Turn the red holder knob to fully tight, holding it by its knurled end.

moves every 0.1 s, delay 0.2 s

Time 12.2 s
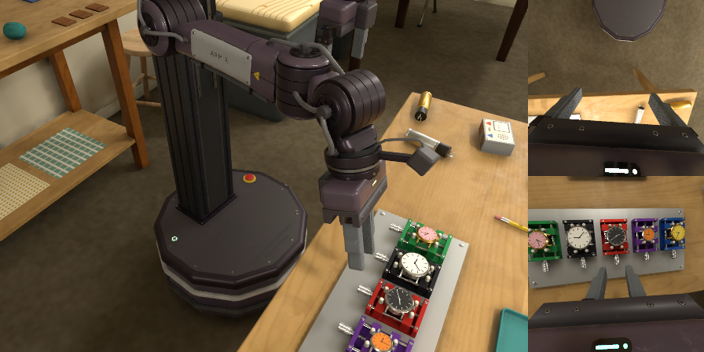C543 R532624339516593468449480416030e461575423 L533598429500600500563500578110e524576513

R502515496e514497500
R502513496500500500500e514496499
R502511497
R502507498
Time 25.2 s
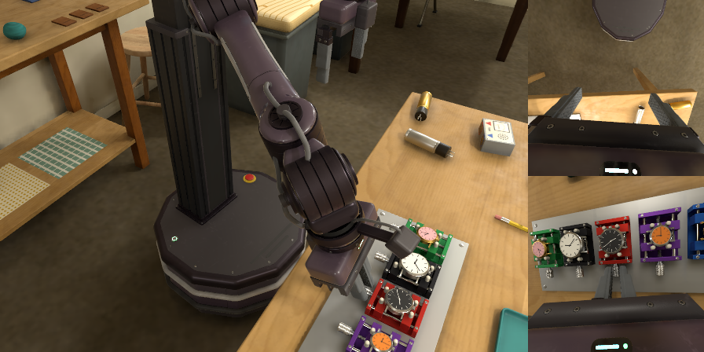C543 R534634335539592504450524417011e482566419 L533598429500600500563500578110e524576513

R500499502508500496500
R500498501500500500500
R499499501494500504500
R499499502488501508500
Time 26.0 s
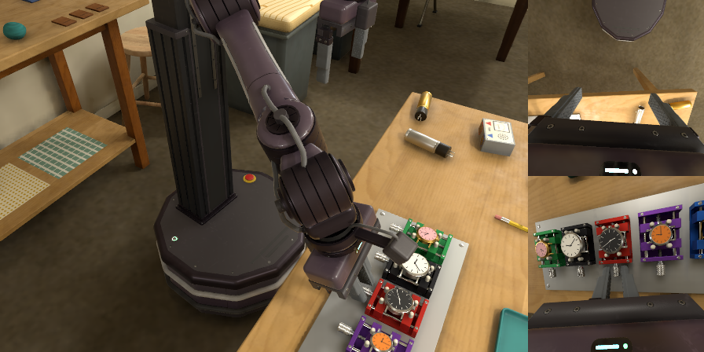C543 R534634335537593501449521416016e483565418 L534598429500600500563500578110e524576513

R499500501483500510500
R500499502483500510500
R501499502484500510500
R501499501484500509500
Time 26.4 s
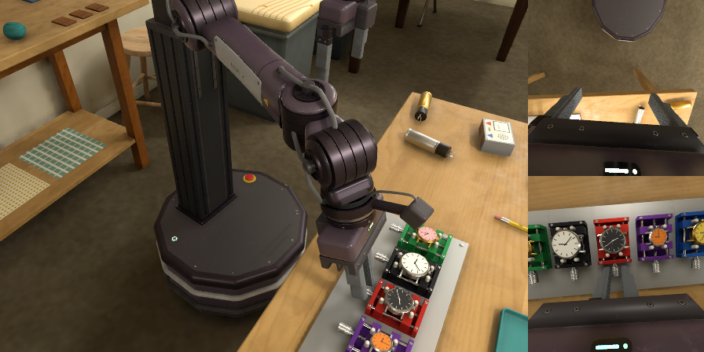C543 R534634335522595477448491415016e474572424 L533598428500600500563500578110e524576513

R500499501484500509483
R499499502487499508500
R499499501491500505500
R499499501498500501500
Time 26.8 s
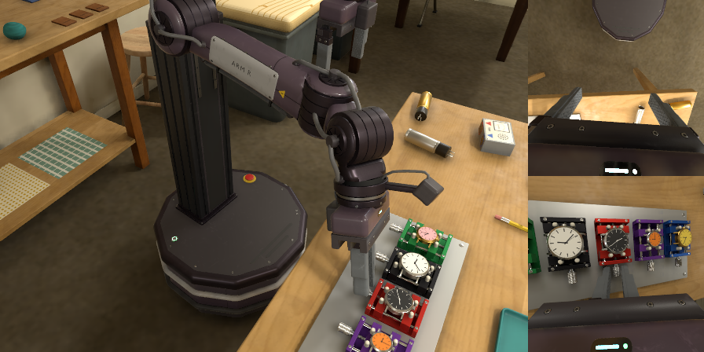C543 R534634336508589455452464420016e466574422 L533598429500600500563500578110e524576513

R500499501506500497500
R500499501512500493500
R500499501515500491500
R500499501516500490500
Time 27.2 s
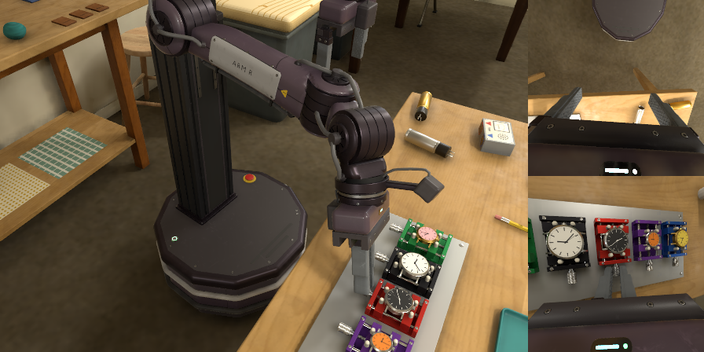C543 R534634335508588454452463420012e465574421 L533598429500600500563500578110e524576513

R499499501516500490500
R499499501516500491500
R499499501516501491500
R499500501516501491500
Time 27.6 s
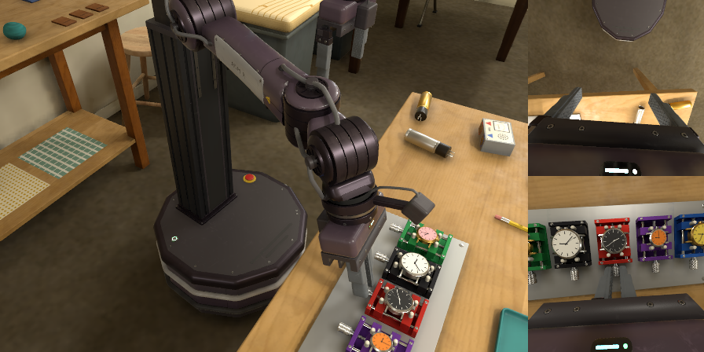C543 R534634335524595480449495414012e473572424 L534598429500600500563500578110e524576513

R499500501516500491500
R499500501516500491500
R499500501515500491510
R500500502512500493505
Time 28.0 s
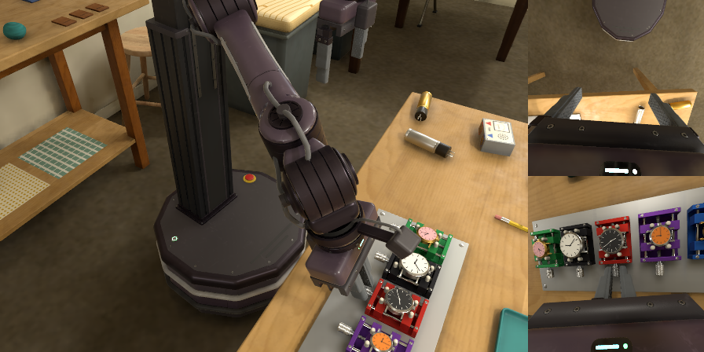C543 R534634335538592504450524417011e482566418 L533598429500600500563500578110e524576513

R500500502509500495500
R500499502505500498500
hold
hold
